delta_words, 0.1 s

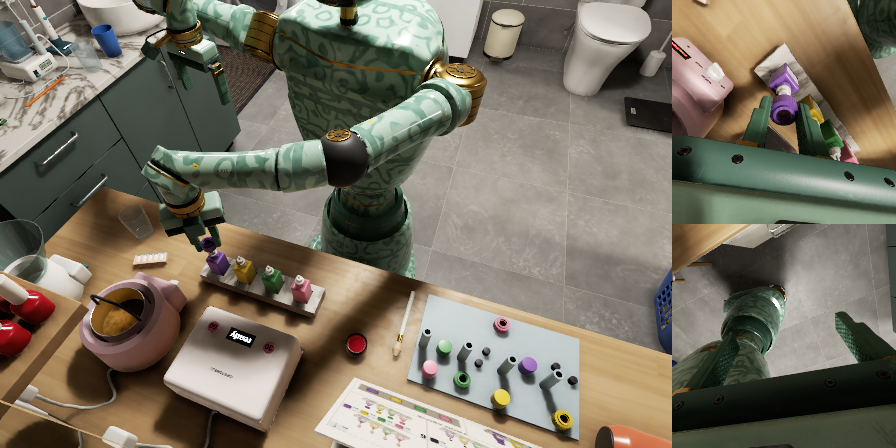R -326 521 809, 0 100 0, -84 0 54, 110. L -298 669 480, 0 100 -1, 95 0 30, 28. Base. Camera 805, -3 79 61, 100 4 0

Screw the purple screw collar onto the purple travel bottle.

R right 0 L left 1 down 5 away 1 close 28 B500500500
